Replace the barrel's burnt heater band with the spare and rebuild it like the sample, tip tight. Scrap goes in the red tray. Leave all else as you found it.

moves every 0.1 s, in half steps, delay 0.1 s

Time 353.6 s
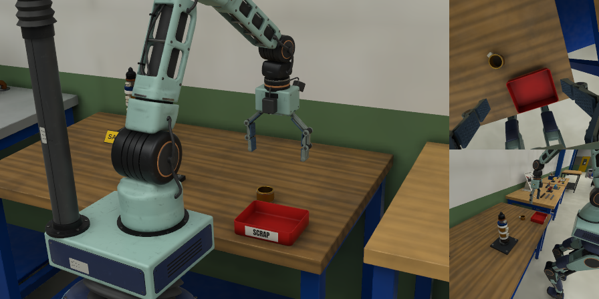C522 R523662627499600499585500447138e474541575

hold
B499502501
B498507503
B496513505
B494519507
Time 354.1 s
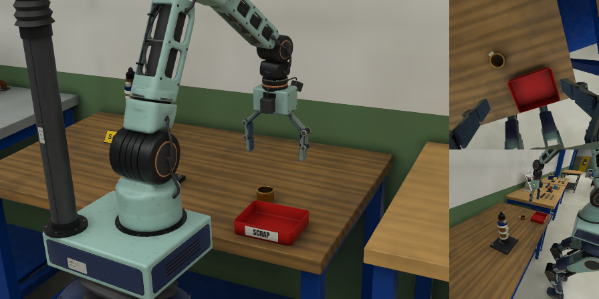C522 R520662628499600499585500447138e471541576

B492525509
B491530511
B490532513
B489534514
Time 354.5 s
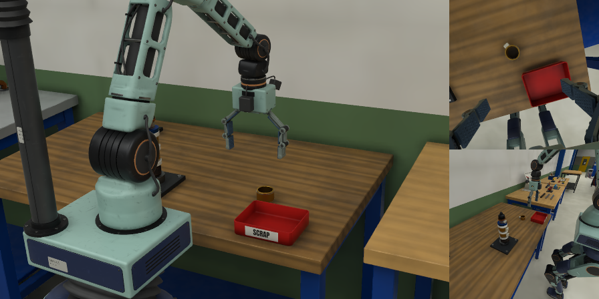C522 R504662634499600499587500450138e457541580

B489534513
B490533513
B491531512
B491527511
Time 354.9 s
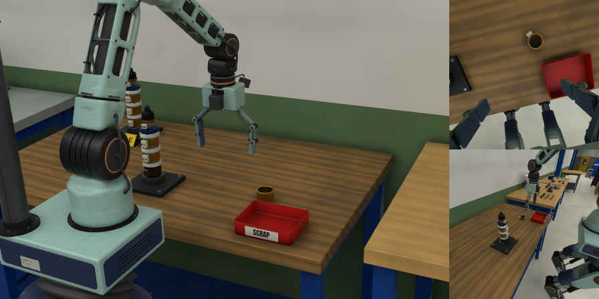C522 R486662639499600499589500454138e441541584

B493522508
B495516506
B497510504
hold
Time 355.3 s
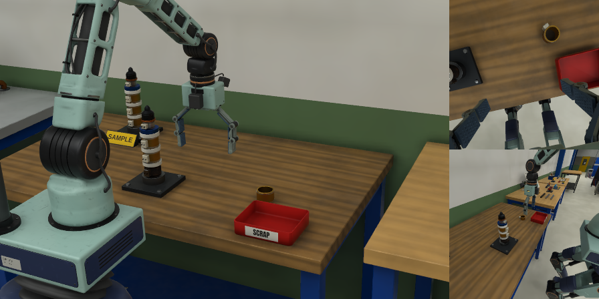C522 R476662642500600499590500456138e432541586

hold
hold
hold
hold
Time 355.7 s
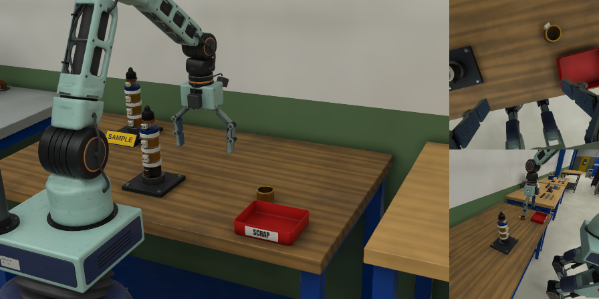C522 R476662642499600499590500456138e432541586

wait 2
R500498500e497506496
Re495512493
Re494516489
Re494518487
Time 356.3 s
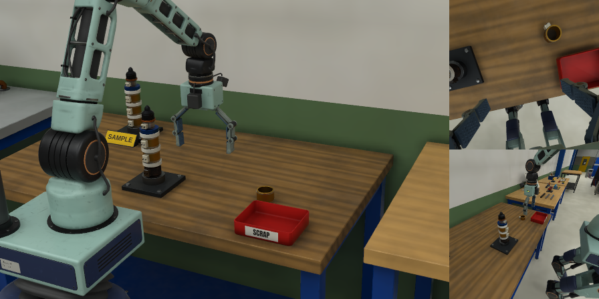C522 R476662642499600499590500456138e431543584

Re492524487
Re492526485
Re492530485
Re492532485
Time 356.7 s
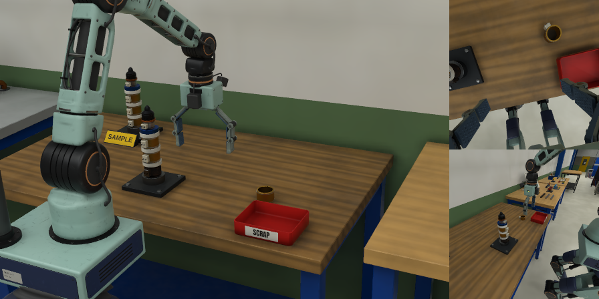C522 R476662642500600500590500456138e429549581

Re492534485
R500498500e492534485
Re492534485
Re494536487
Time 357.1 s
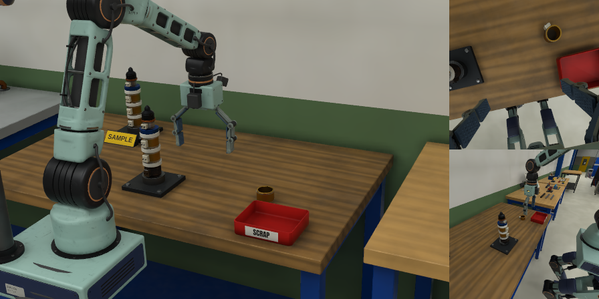C522 R476662642499600500590500456138e428556578

Re494536487
Re494538489
Re494538489
R500502500e495536491
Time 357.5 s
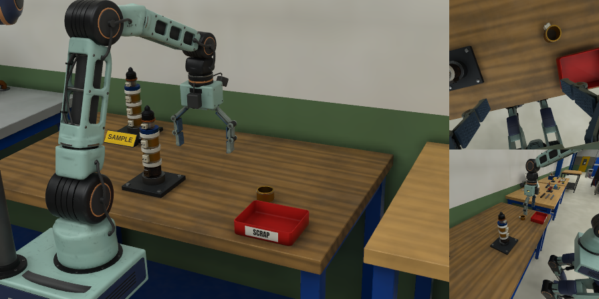C522 R476662642499600500590500456138e426565575

Re495532493
Re497526494
R500500500e497520496
Re497514496
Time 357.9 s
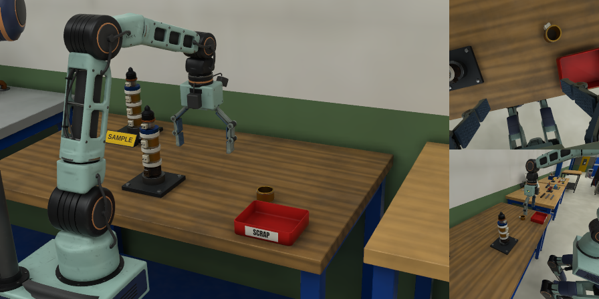C522 R476662642499600499590500456138e426570574

R500502500
hold
hold
hold
R489488510500508500500
